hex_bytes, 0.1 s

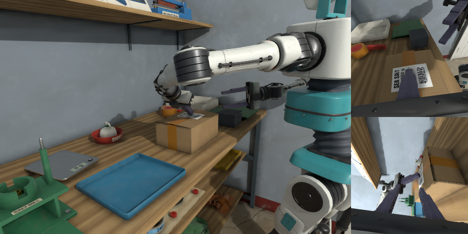R 225 212 995, -98 9 -17, 9 100 2, 57. L 63 264 987, 43 64 64, 82 1 -57, 0. Base. Camera 400, -1 28 96, 100 3 0

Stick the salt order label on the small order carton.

8008008008008008007C283B8327CE800800800FFF800800800
